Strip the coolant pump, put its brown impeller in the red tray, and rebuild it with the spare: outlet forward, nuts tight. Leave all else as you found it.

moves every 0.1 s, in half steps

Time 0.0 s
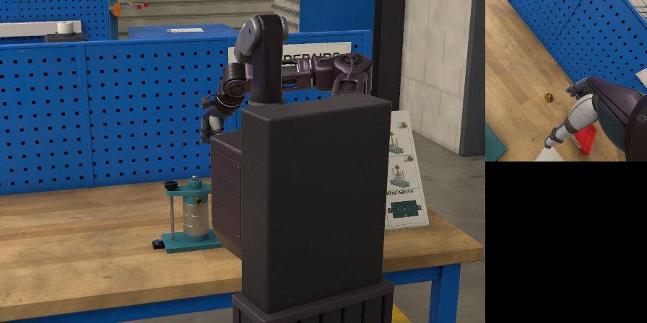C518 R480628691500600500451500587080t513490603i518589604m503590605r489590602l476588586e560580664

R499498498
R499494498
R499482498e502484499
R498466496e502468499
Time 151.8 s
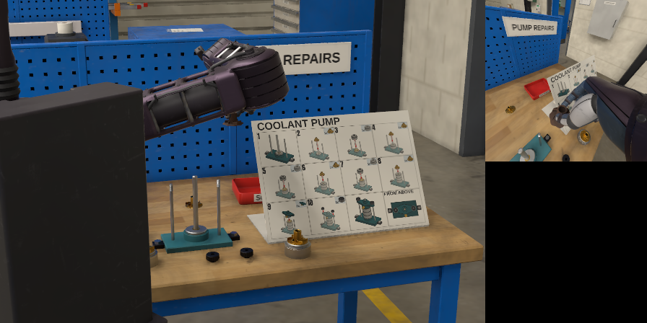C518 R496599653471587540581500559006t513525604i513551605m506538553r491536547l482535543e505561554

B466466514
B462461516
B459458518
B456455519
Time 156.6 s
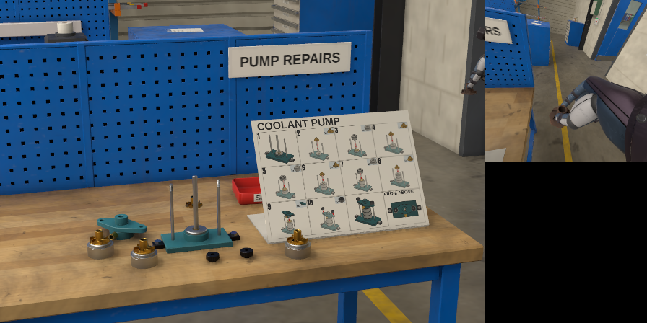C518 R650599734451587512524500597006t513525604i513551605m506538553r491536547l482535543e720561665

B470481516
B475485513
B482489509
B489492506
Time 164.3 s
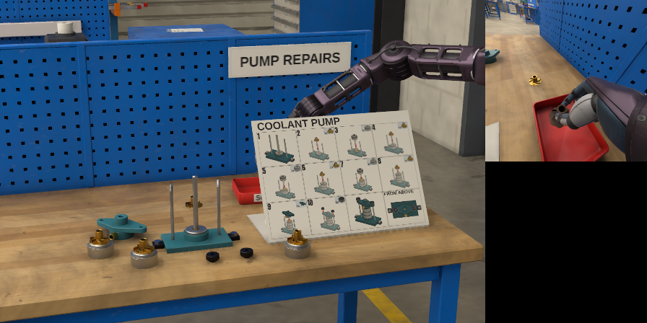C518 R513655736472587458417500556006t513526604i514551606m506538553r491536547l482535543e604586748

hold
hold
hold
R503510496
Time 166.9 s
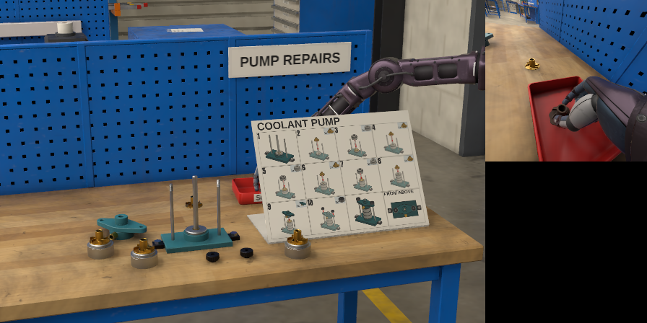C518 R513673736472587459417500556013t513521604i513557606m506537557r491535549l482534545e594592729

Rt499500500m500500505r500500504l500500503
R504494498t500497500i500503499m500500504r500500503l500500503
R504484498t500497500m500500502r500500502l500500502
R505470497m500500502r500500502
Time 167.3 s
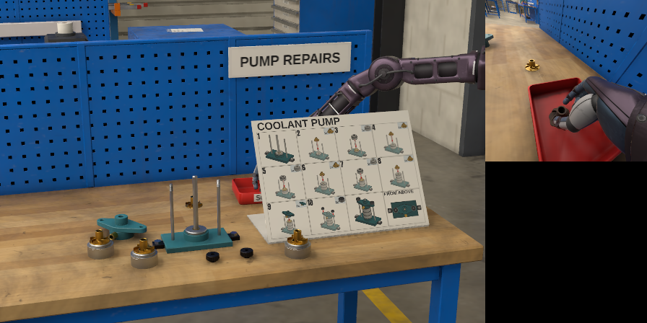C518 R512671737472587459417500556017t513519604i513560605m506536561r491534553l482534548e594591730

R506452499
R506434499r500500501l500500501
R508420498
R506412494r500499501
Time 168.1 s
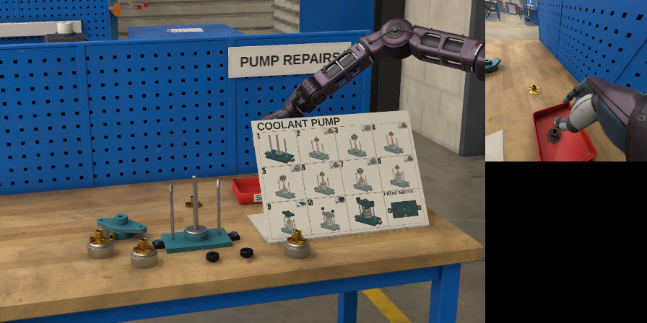C518 R513641737472587459417500556018t513518604i513561605m506536562r491533555l482533550e603571744

R502404490e513432491
R505416493e520460512
R506446499
R504466500
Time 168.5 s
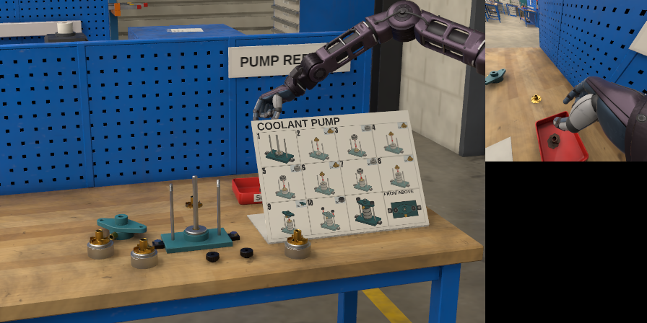C518 R513625736472587459417500556018t513518604i513561605m506536563r491533555l482533550e606559744

R501484497
hold
hold
R503498496
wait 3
B501501499
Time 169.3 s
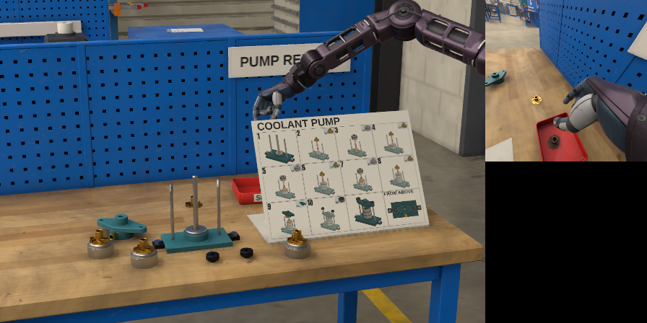C518 R513624736472587459417500556018t513518604i513561605m506536563r491533555l482533550e606559744

B504504494
B511510486
B518517477
B526524469
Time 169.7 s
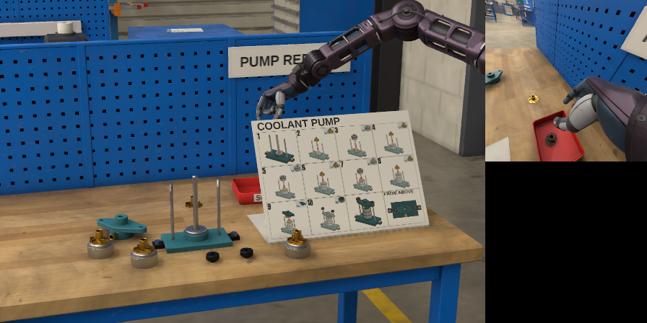C518 R516624739470587460420500559018t513518604i513561605m506536563r491533555l482533550e610558743

B532530461
B537534454
B542538448
B547542443
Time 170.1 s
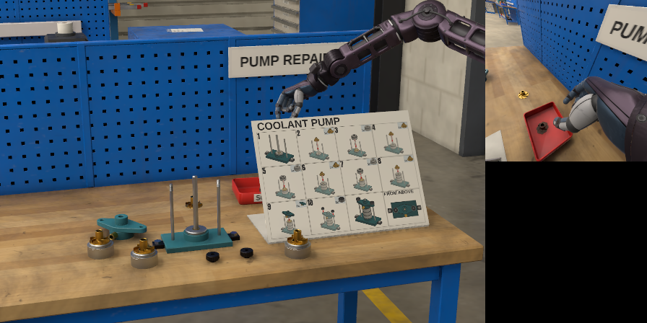C518 R530624744465587464428500570018t513518604i513561605m506536563r491533555l482533550e623558736

B549543440
R502498495 B551545438
B553546436
B553546435
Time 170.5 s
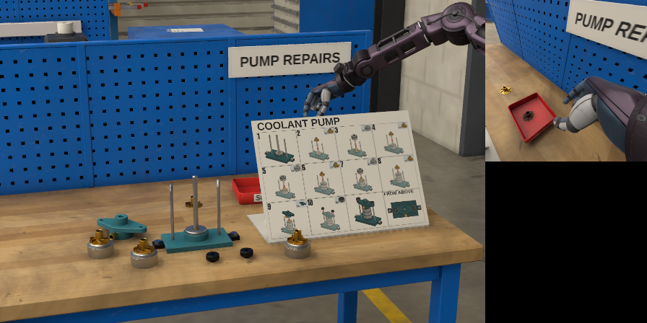C518 R549624749459587471442500582018t513518604i513561605m506536563r491533555l482533550e639559723

B551545437
B548543441
B544539446
B541536450
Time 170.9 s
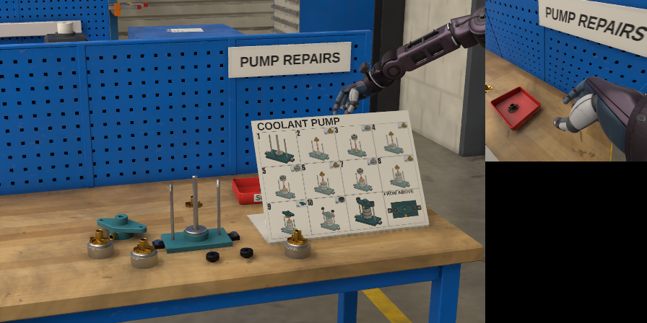C518 R566624749455587478456500590018t513518604i513561605m506536563r491533555l482533550e652559709

B536532456
B530527463
B523522471
B515515480
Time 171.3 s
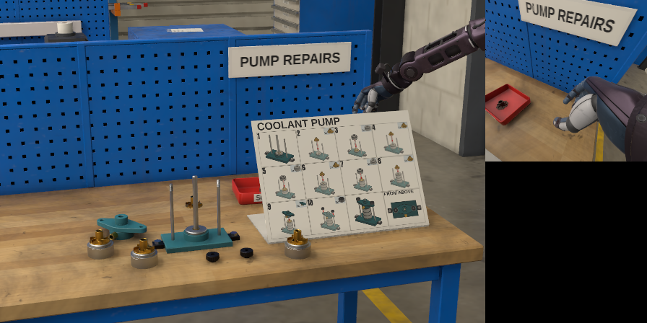C518 R579624748453587484468500595018t513518604i513561605m506536563r491533555l482533550e659559699

B508509489
B505503495
B508501496
B518502492
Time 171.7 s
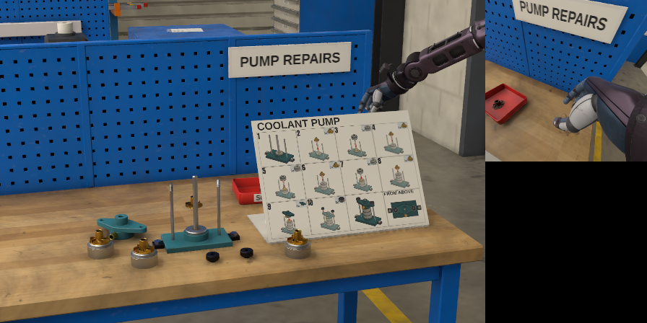C518 R582624749452587485470500596018t513518604i513561605m506536563r491533555l482533550e660559696

B528504487
B538506481
B546507477
B554507474
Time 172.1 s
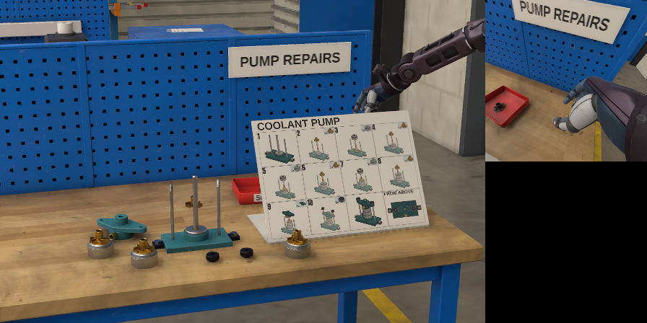C518 R577624746452587488476500597018t513518604i513561605m506536563r491533555l482533550e652559690

B559507472
B564508469
B567509467
B569509466
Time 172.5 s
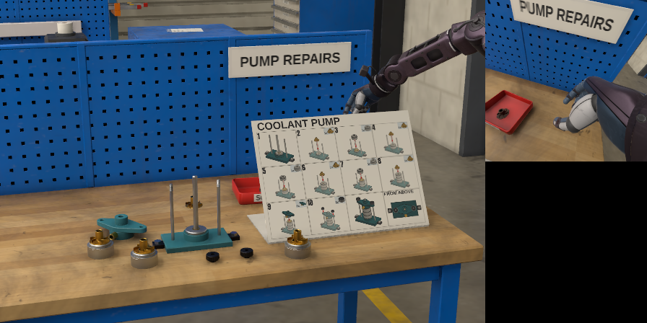C518 R569624742451587492485500599018t513518604i513561605m506536563r491533555l482533550e639559679

B568508468
B566508468
B563508469
B558508472
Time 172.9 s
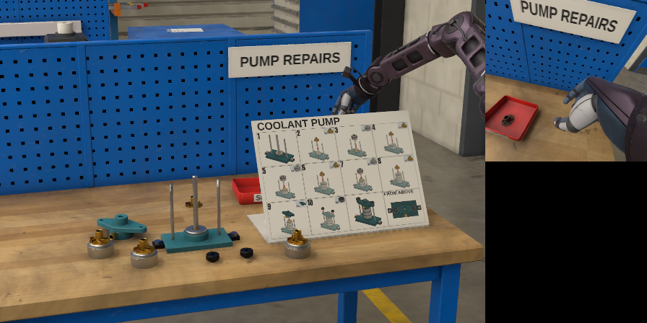C518 R560624739450587497494500600018t513518604i513561605m506536563r491533555l482533550e624559670

B552507475
B545506478
B535505483
B525504488
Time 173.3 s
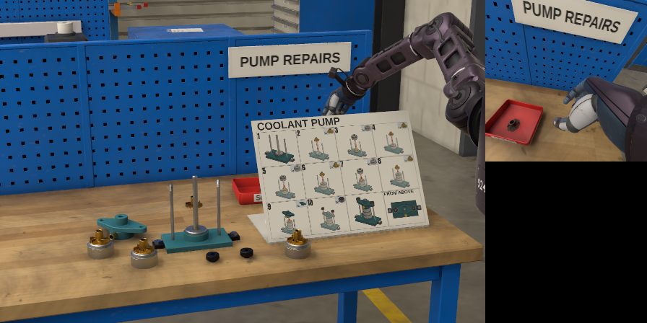C518 R553624737450587501501500600018t513518604i513561605m506536563r491533555l482533550e612559664

B515502492
B506501497
hold
hold
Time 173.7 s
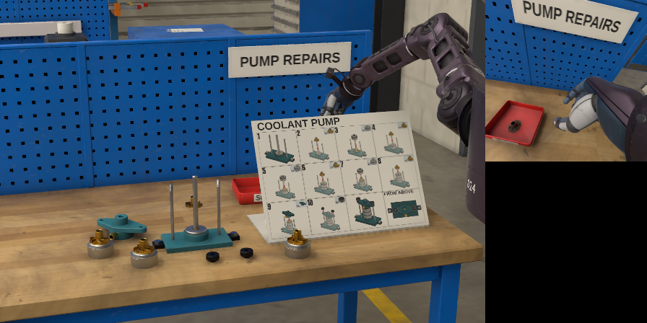C518 R552624737450587501502500600018t513518604i513561605m506536563r491533555l482533550e610559663

hold
hold
hold
B502500499
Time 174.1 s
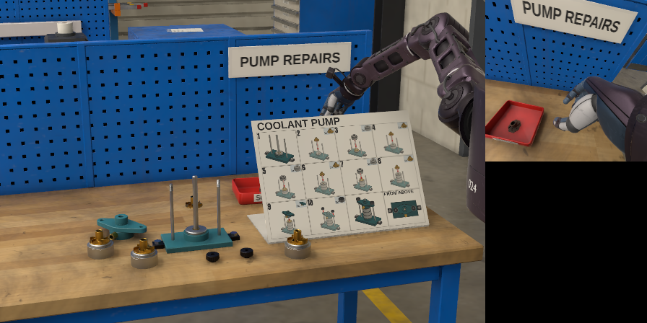C518 R552624737450587501502500600018t513518604i513561605m506536563r491533555l482533550e610559663

B507501497
B515503493
B523504490
B530504487
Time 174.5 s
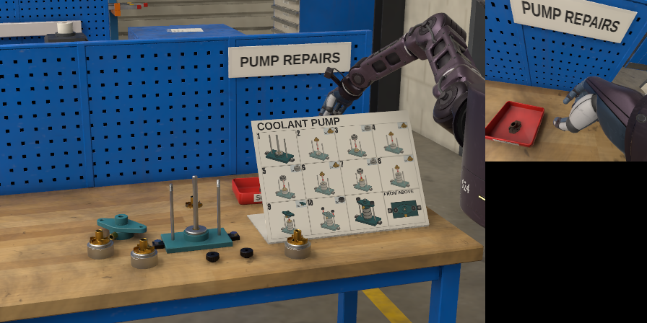C518 R550624737450587502504500600018t513518604i513561605m506536563r491533555l482533550e606559661

B537505484
B543506481
B548507479
B554508476
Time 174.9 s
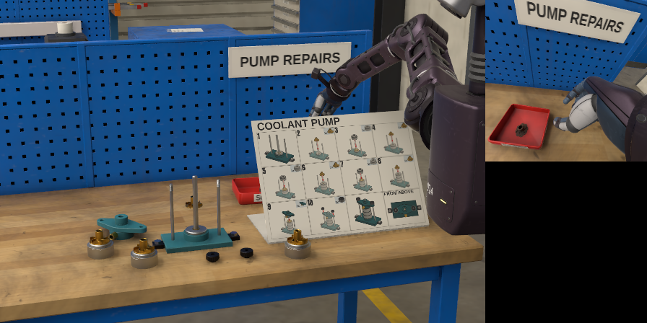C518 R543624735450587505509500600018t513518604i513561605m506536563r491533555l482533550e595559657

B559509473
B563509472
B566509471
B569509470
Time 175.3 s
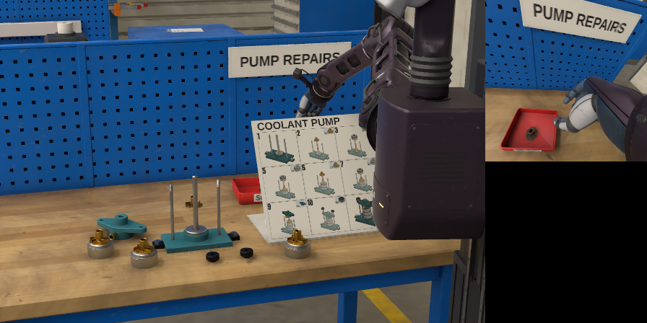C518 R533624733451587509518500598018t513518604i513561605m506536563r491533555l482533550e578559651

B571509469
B572510468
B572510468
B573510468
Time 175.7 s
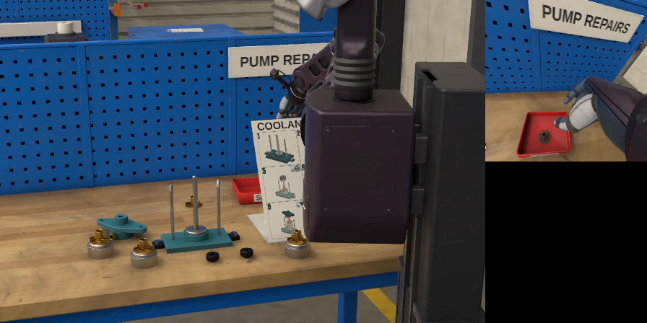C518 R520624733452587513527500596018t513518604i513561605m506536563r491533555l482533550e558559647

B571509469
B568509470
B565509471
B562509472
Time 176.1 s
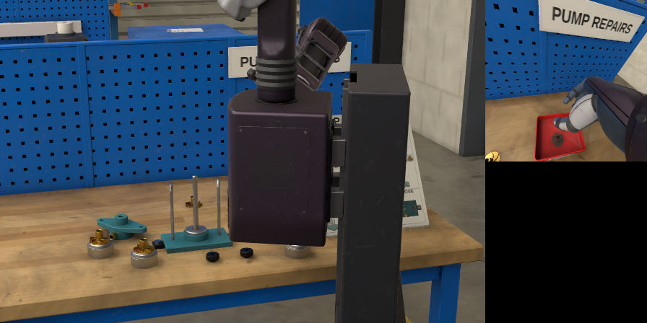C518 R509624734453587518535500593018t513518604i513561605m506536563r491533555l482533550e539559644

B557508475
B552507477
B547507479
B541506482
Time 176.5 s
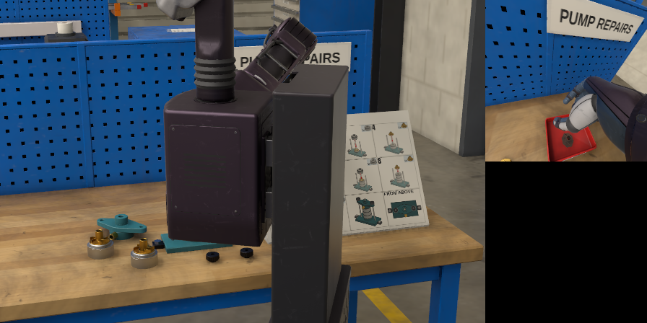C518 R500624735455587521542500591018t513518604i513561605m506536563r491533555l482533550e523559643

B534505485
B526504488
B520503491
B513502495
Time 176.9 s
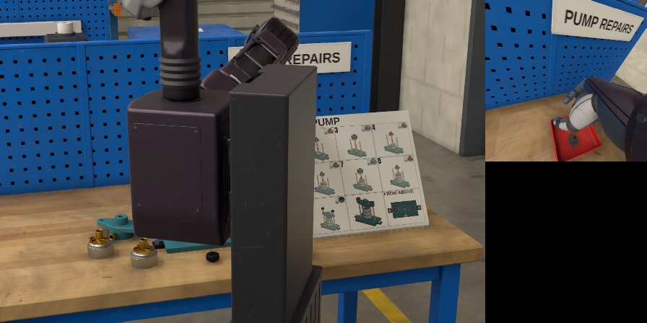C518 R495624736456587523545500589018t513518604i513561605m506536563r491533555l482533550e515559643

hold
hold
hold
hold
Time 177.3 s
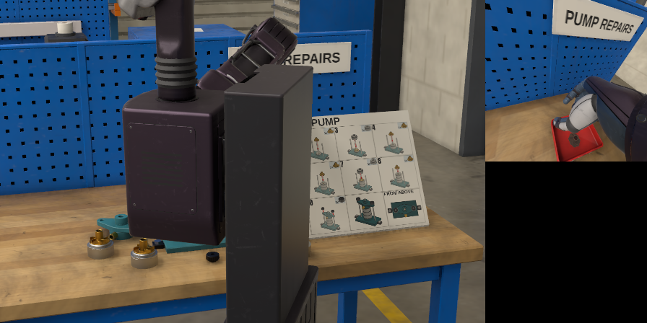C518 R495624736456587523546500589018t513518604i513561605m506536563r491533555l482533550e514559644

hold
hold
hold
Re513518500
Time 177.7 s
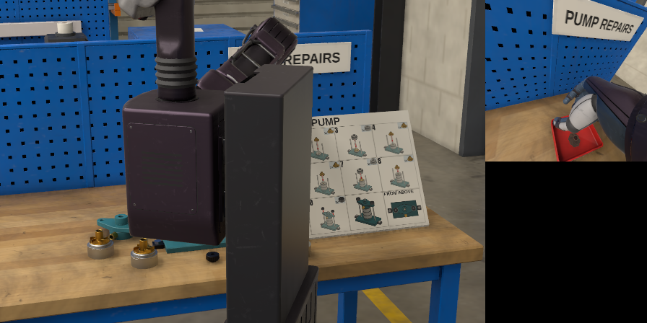C518 R494624736456587523546500589018t513518604i513561605m506536563r491533555l482533550e514559643

Re523528497
Re527532495
Re523532497
Re521534498
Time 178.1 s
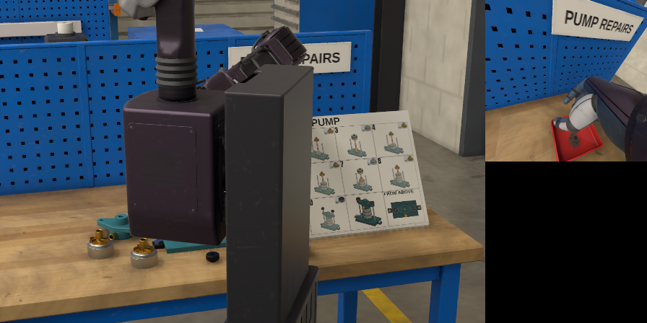C518 R494624736456587523546500589018t513518604i513561605m506536563r491533555l482533550e519564642

Re520536496
Re519538497
Re517542498
R495500496e513540500
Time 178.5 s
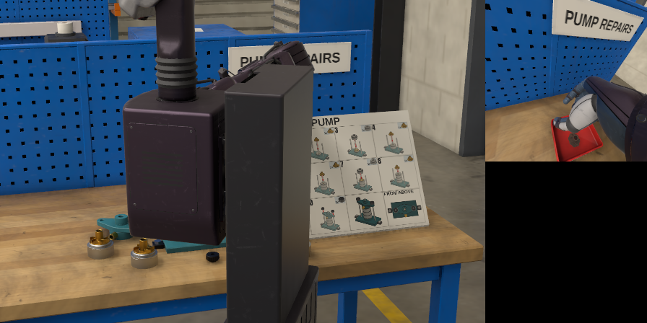C518 R494624736456587523546500589018t513518604i513561605m506536563r491533555l482533550e524571641

R489506488500504500500e510522497
R480514479500508500500
R465532464500512500500
R454550452500516500500
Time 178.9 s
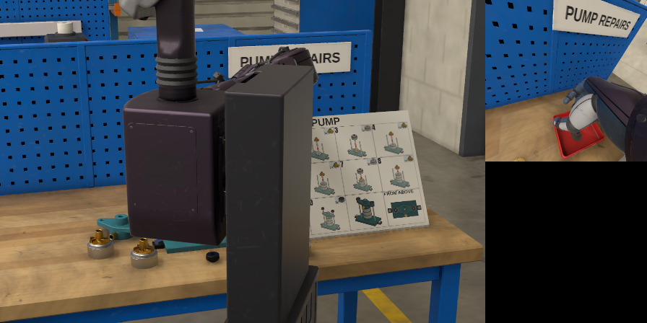C518 R492626733456587525549500587018t513518604i513561605m506536563r491533555l482533550e525573640

R449566446500518500500
R447576447500518500500
R449582450500518500500
R451584451500520500500
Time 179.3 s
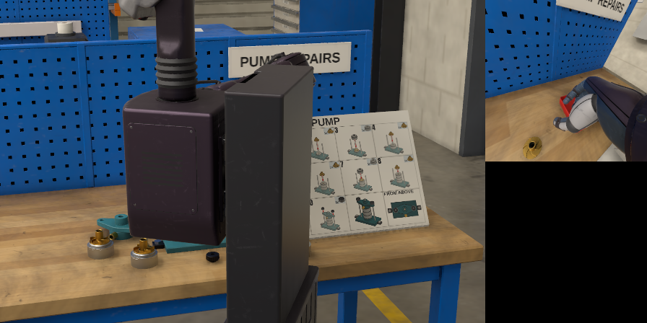C518 R480643721461587531561500579018t513518604i513561605m506536563r491533555l482533550e523577642

R455578454500518500500
R461568460500516500500
R472550472498512501500
R482532483498508501500
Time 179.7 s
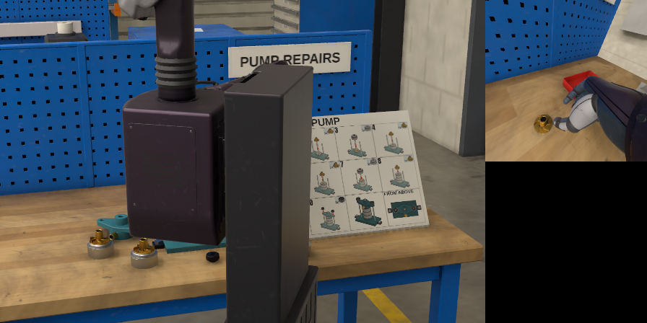C518 R473657714464586535569500572018t513518604i513561605m506536563r491533555l482533550e516582647

R493514490
R497504495
R498500496499500498500
R499500498
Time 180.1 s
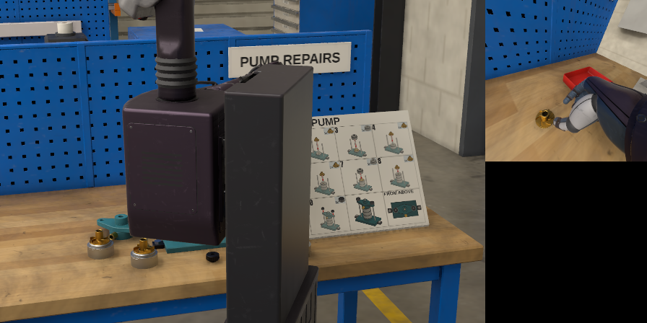C518 R472659713464587535571500571018t513518604i513561605m506536563r491533555l482533550e514582648

R499500498
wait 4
R500498500
hold
hold
R497500499
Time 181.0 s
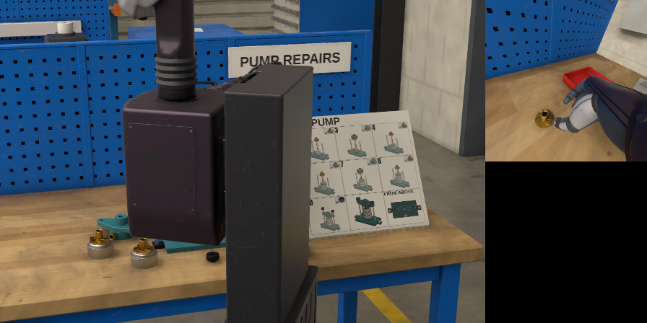C518 R472659713465587535571500571018t513518604i513561605m506536563r491533555l482533550e514582648

R496508505
R490516512
R483532520
R479544525
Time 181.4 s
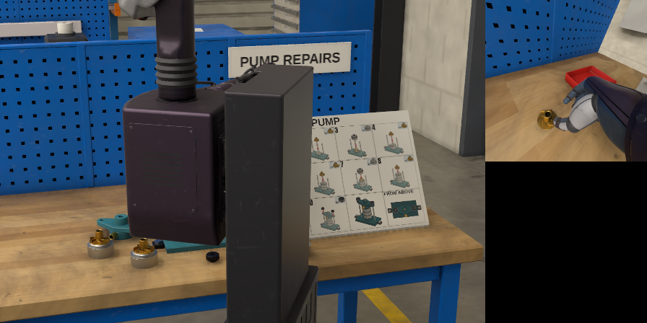C518 R470663716465587535571500571018t513518604i513561605m506536563r491533555l482533550e510584650

R478546523
R480538517t500505500i500496500
R486528512
R492520506t500505500
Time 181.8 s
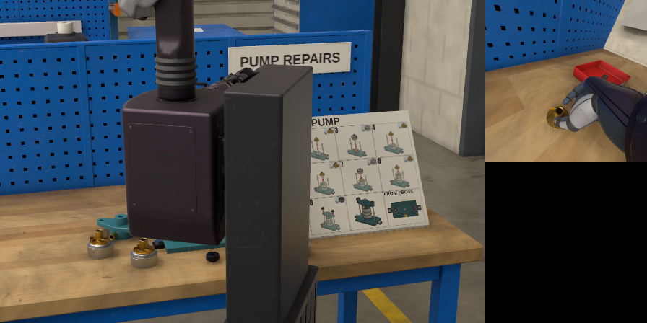C518 R467672720465587535571500571013t513521604i513558605m506536562r491533555l482533550e500587654

R495510503t500504500i500497500
R497504499t500504500i500497500
R499500498t500504500i500497500
R499500498t500504500i500497500
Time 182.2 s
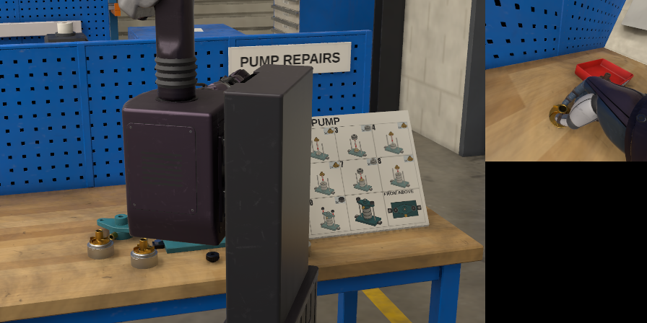C518 R466673721465587535571500571008t513525605i513555605m506536562r491533555l482533550e498588654

Ri500496500
Rt500502500i500499500
Rt500506498i500495499m500500499r500500499
Rt500511496i501491497m500500497r500500497l500500498
Rl501500498
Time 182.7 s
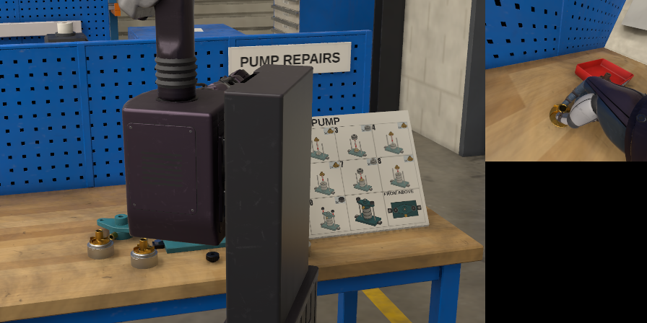C518 R466674721465587535571500571004t513528604i513553605m506536561r492533554l482533548e497588654

R499494498t501511497i502489497m500500497
R499484498m500500497r500500498l501501498
R501468497r500500498
R500452496m500500497r500500498l500500498
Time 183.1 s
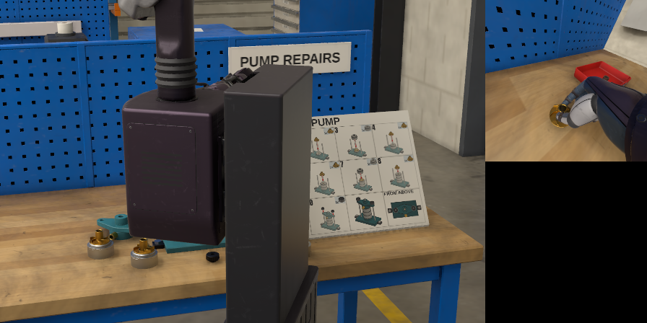C518 R466671721465587535571500571004t512528604i513553605m506537558r492533552l483533546e500587654

R500432491
R501416486m500500497r500500498l500500498e560484477
R504406478e566488474
R505404470
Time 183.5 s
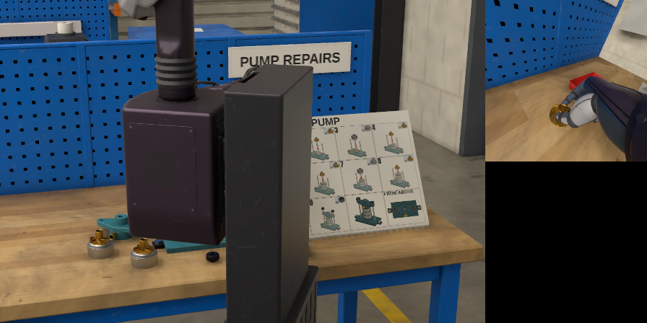C518 R467652717465587535571500571004t513528604i513553605m506537554r492533549l482533544e512584649

R507406467m500501498r500501498l500501499
R506404465
R506410468500502500500
R505418470e526480481
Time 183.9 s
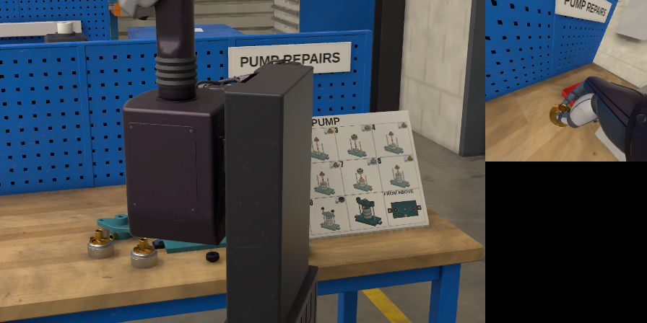C518 R468633711465587536571500570005t513528604i513553605m506538553r492534548l482534543e522581643

R503434476e516474487
R501456484t502510497r500501499l500501499e510472490
R499474489e503482496
R497488495e501484497
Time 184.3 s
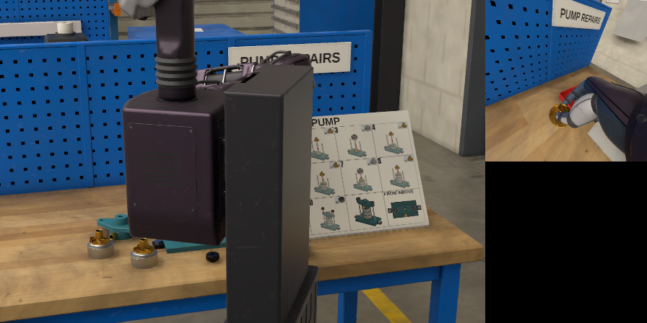C518 R469624708465587535571500570005t513528604i513553605m506538553r492535547l482535543e525576641

Re497484499
R497498499r499501500
Re498492501
hold
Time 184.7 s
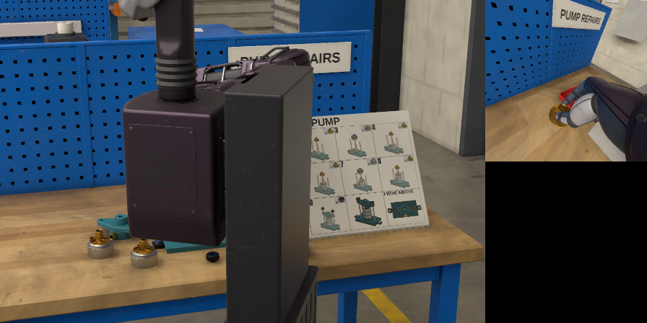C518 R469624708465587535571500570005t513528604i513553605m506538553r491536547l482535543e524574641

Re495490503
hold
hold
hold
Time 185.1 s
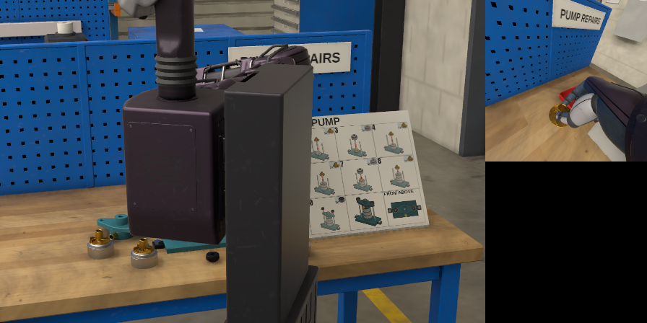C518 R469624708465587535571500570005t513528604i513553605m506538553r491536547l482535543e524572641

B502502498
R498498496 B507507491
B515515481
B523523471
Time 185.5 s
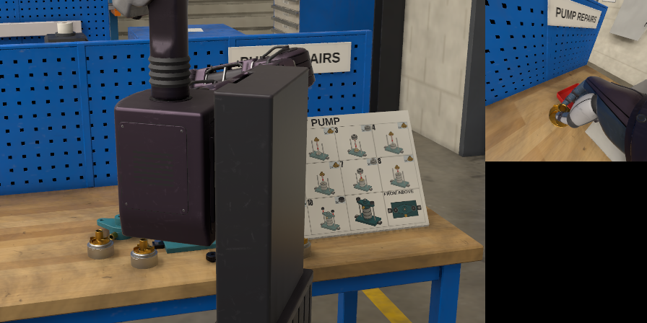C518 R471624706466587537574500567005t513528604i513553605m506538553r491536547l482535543e523572638

B531530463
B537535455
B543540449
B547543445
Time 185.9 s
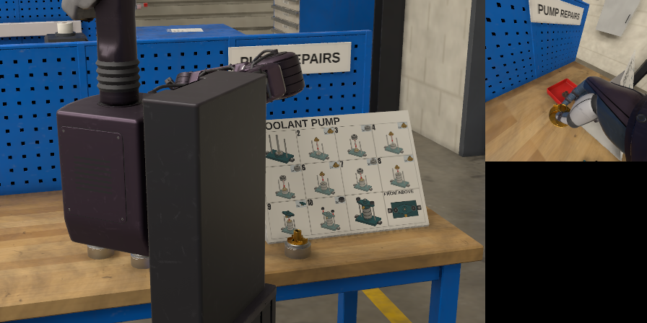C518 R473624696472587541583500556005t513528604i513553605m506538553r491536547l482535543e517572623

B549545442
B549545441
B549545441
B546543444
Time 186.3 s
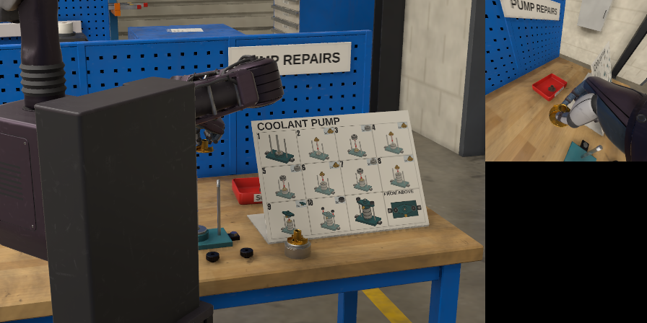C518 R475624684479587545590500543005t513528604i513553605m506538553r491536547l482535543e506572604

B543539449
B538536454
B532530461
B525524470
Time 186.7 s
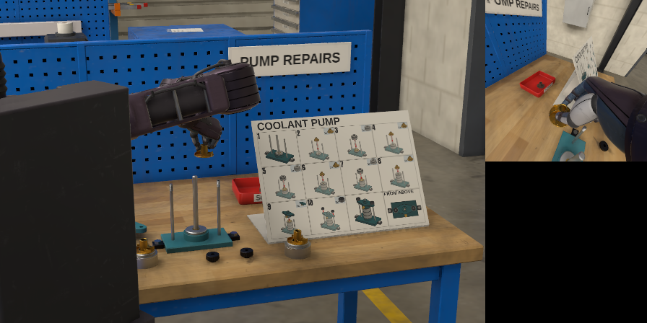C518 R475624674486587548596500529005t513528604i513553605m506538553r491536547l482535543e495572590

B517516480
B508508489
hold
hold
